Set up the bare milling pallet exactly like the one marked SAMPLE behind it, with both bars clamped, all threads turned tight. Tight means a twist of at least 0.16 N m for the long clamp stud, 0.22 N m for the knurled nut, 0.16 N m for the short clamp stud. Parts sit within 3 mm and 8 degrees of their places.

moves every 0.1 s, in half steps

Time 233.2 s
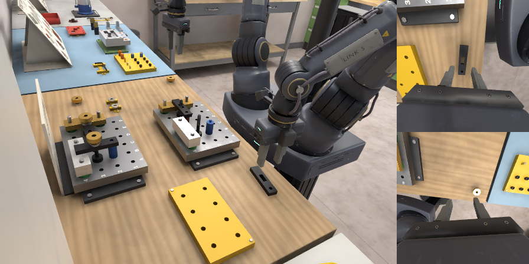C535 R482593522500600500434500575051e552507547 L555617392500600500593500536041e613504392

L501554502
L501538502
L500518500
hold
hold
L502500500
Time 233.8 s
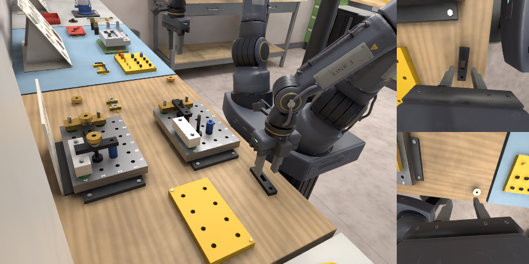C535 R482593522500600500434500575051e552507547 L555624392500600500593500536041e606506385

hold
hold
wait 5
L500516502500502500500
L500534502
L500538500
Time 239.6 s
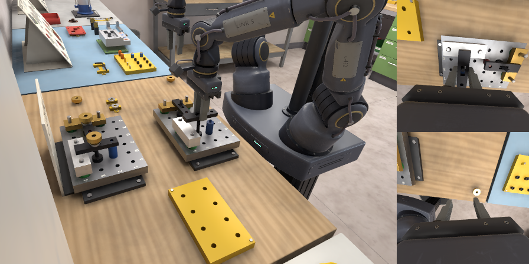C535 R482593522500600500434500575051e552507547 L509606425500600500452500588026e569511389

L502532499
L504530501
L504518501
hold
hold
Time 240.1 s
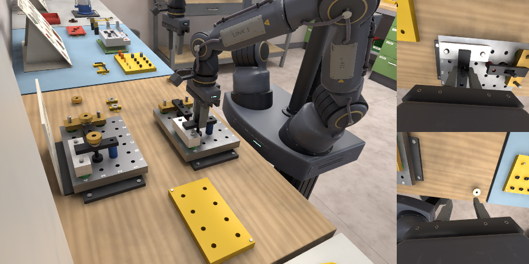C535 R482593522500600500434500575051e552507547 L509611425500600500452500588026e567513389

R489506485500500500486 L502500499500500500510
R473516469 L502496499500500500508
R455526450 L502478499
R445530439 L503454495500500500524
R439534431 L514442477
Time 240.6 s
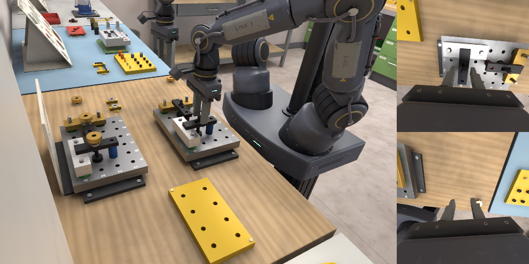C535 R472599511501600500434500575037e539503534 L509605424500600500452500588036e569512389

R435536428 L526444453
R432536426 L541460426
R432536426 L547478409
R432538426 L551486399
R432538426500502502500 L553486400
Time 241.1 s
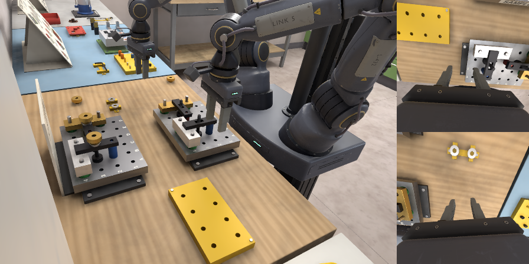C535 R454609492501600501434500575037e518506511 L520597403500600500452500588050e588507385

R431536428 L552488404
R432538426 L551488399
R437536431 L551488403
R440534436 L551486401
R457532457e461542457 L547488409
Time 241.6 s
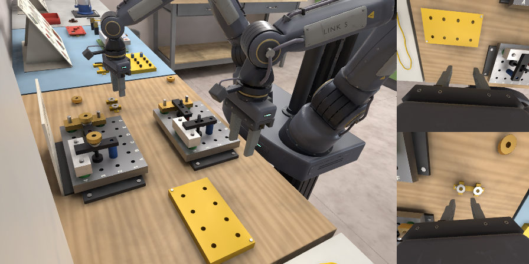C535 R437619474500600501435500576037e501518494 L533594377500600500452500588050e604505387

R476530473e475532469 L543488416
R490518489 L534490436
R498506500 L525492457
L513496481
R501500502 L505498495
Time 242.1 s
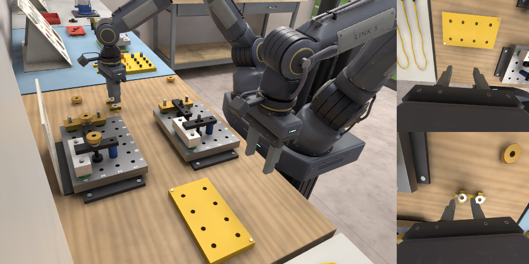C535 R435623472500600500435500576037e498522490 L539592364500600500452500588050e608505389

L502500500
hold
R502498500
hold
hold
hold
L501498502
L500498502
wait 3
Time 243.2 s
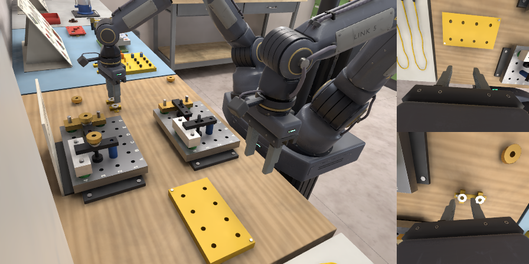C535 R434623472500600500435500576037e498522490 L539592364500600500452500588050e608505389

R502512500500502500500
R502526499
R502534499
R502526500
R502516500
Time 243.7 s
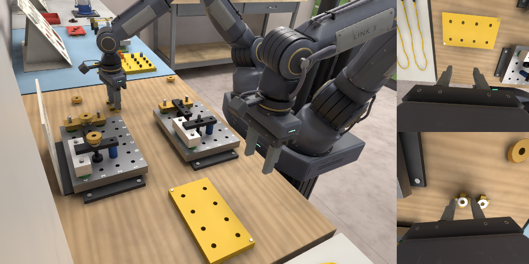C535 R435629471500600501435500576037e496524489 L539592364500600500452500588050e608505389

R502504500
hold
R502498500498500500463
hold
hold
hold
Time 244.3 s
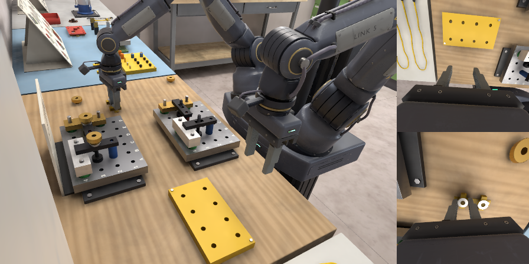C535 R435629471500600500435500576025e496525489 L539592364500600500452500588050e608505389

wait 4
R502498500
hold
hold
R502478500
R502456500
R504434499
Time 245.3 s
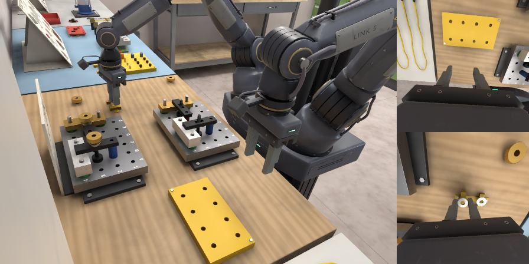C535 R435624471500600500435500576024e497523490 L539592364500600500452500588050e608505389

R511426497
R533428490
R560442484502498500500
R582462477502496500500
R592476471500496500500
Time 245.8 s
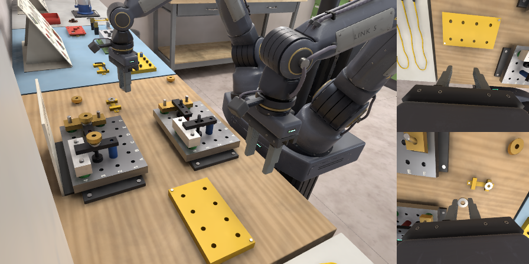C535 R448609467499600500434500575024e509512494 L539592364500600500452500588050e608505389

R596484468
R596484468500496498500
R600482469
R598482469500496500500e554474515
R598484470e552478515
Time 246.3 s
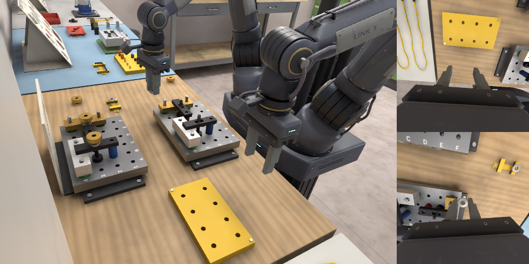C535 R473605458499600500432499573024e524504499 L539592364500600500452500588050e608505388

R598484469500496498500 L501500502
R593484471
R583486473
R560500482498498500500
R538512489
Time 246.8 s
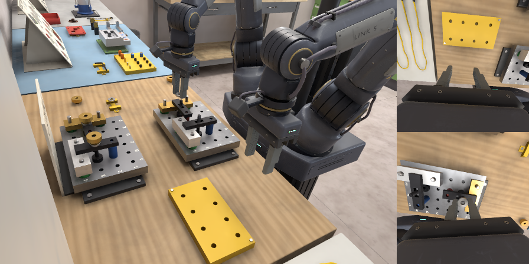C535 R493603451500600500430500572024e533501503 L539592364500600500452500588050e608505388

R515512498
R506506501
hold
hold
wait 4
R500504502
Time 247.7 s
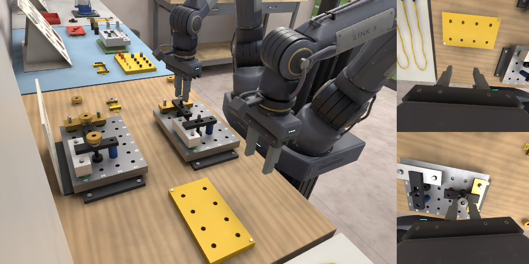C535 R494605451500600500430500572024e533501502 L539592364500600500452500588050e608505388

R500510502
R500512502
R501508502
R501510502 L501498502
R502516500
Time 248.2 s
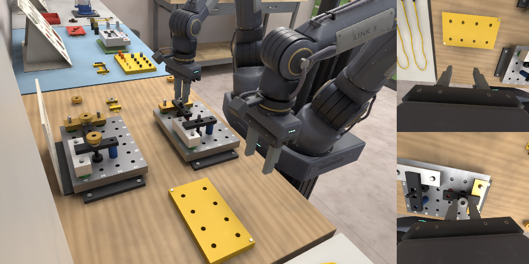C535 R494607451500600500430500572024e533501500 L539592364500600500452500588050e608505388

R502520500
R501522502
R501514502
hold
hold
R500500502500500500510
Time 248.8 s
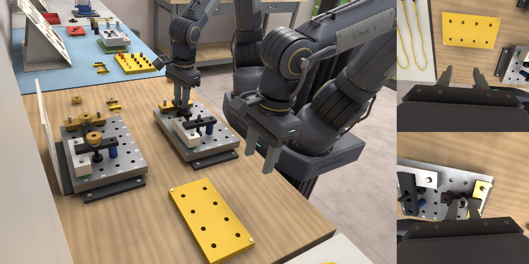C535 R494612451500600500430500572024e531502498 L539592364500600500452500588050e608505388

R500500502500500500509
hold
R502498500
hold
hold
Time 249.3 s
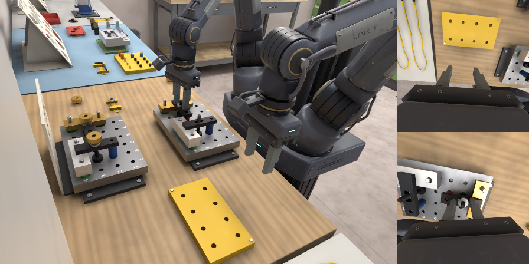C535 R494612451500600500430500572033e531502498 L539592364500600500452500588050e608505388

R501496502
R501478502
R501458506500500500516
R496450532
R489456561500498500500
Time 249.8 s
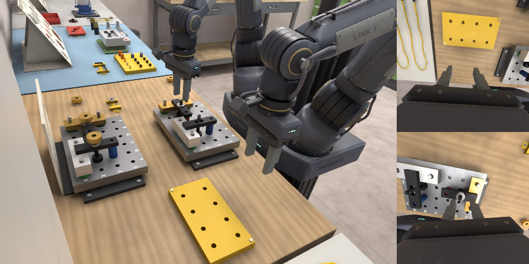C535 R493604455500600500430500572033e533501504 L539592364500600500452500588050e608505388

R485474587
R484492599502498500500
R482498607502498500500
R482498607
R482500607500498500500
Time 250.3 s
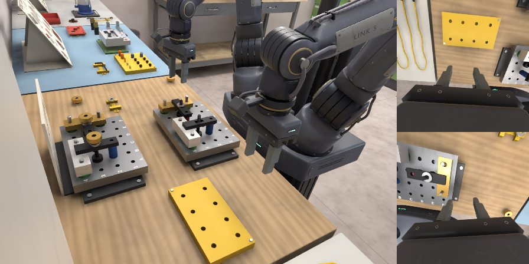C535 R489601481500600500429500570049e536501525 L539592364500600500452500588050e608505388

R482500609
R482500607
R482500607502498500500
R483498605
R480498606502498500500
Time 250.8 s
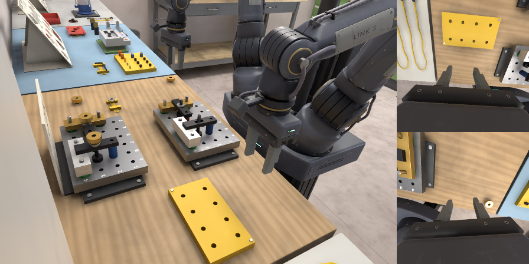C535 R483601509500600500428500569049e543505541 L539592365500600500452500588050e608505388

R480498606e521512534
R483500605500498500500
R483504601
R482512597
R487532571502498500500
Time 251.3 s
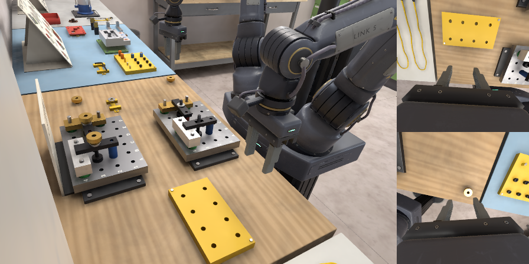C535 R479604535500600499427501568049e547507545 L539592365500600500452500588050e608505388

R492550541
R498562518
R499564506
R500558502
R501550502
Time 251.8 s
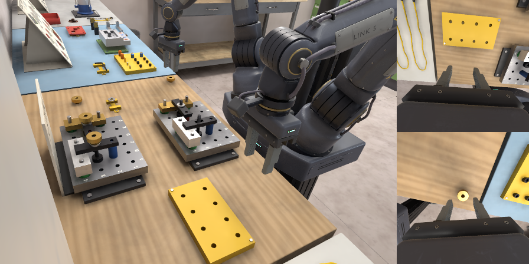C535 R478619538501600500426500568049e529503522 L539592364500600500452500588050e608505388

R501528502
R502510500
hold
hold
hold
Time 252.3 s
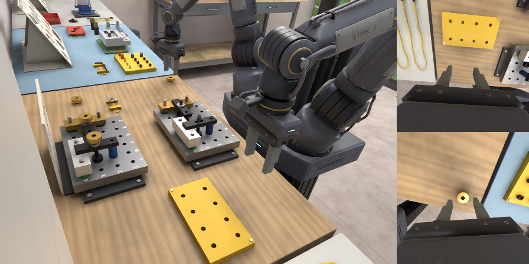C535 R478622538500600500426500567049e525504520 L539592365500600500452500588050e608505388

R502514500
R502528500
R502534500
R502532499
R502530500
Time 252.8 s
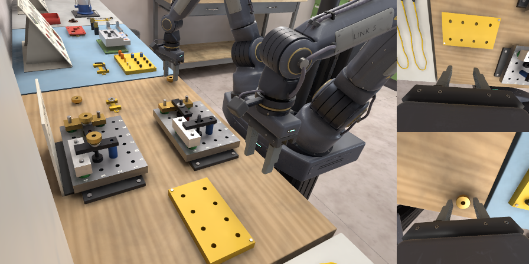C535 R478629538500600500426500567049e519506518 L539592365500600500452500588050e608505388

R502524500
hold
R502502500
hold
R502500500500500500460
R502500500500500500460
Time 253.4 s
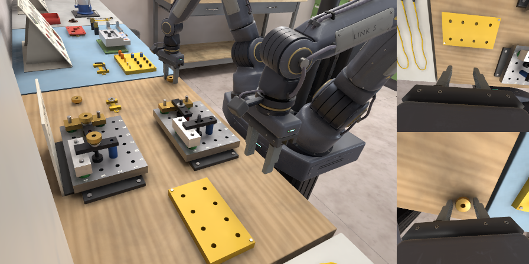C535 R478632538500600500426500567049e515508518 L539592365500600500452500588050e608505388

R502498500500500500460
R502498500500500500460
R502498500500500500467
hold
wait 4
R500476500
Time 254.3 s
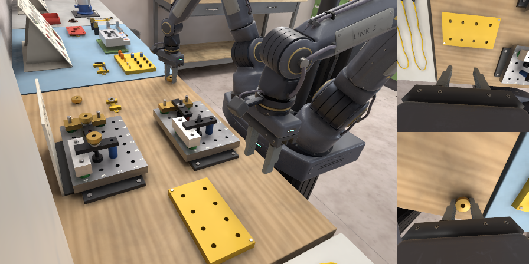C535 R478632538500600500426500567032e515508518 L539592365500600500452500588050e608505388

R501452496
R505432479500490502500e573472514
R512428458500476500500
R518446428500458500500
R521466406500444500500
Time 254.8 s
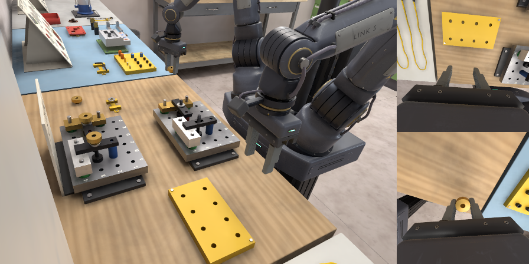C535 R479617530500600500416500554032e533502524 L539592365500600500452500588050e608505388

R522476392500438500500
R522476392500438500500
R523476390500436500500
R522476392500438498500
R523476390499438498500
